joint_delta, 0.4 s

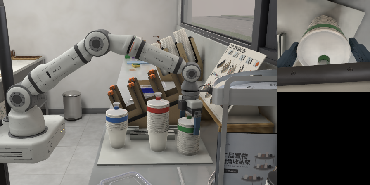R joints 5 51 62 0 67 -28, 747 -61 114, 0 0 -100, 39 -92 0, 101. Torso joints 556. Camera 602 -1214 573, -5 96 -26, 100 5 -1

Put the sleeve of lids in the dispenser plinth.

R500500500500500500494
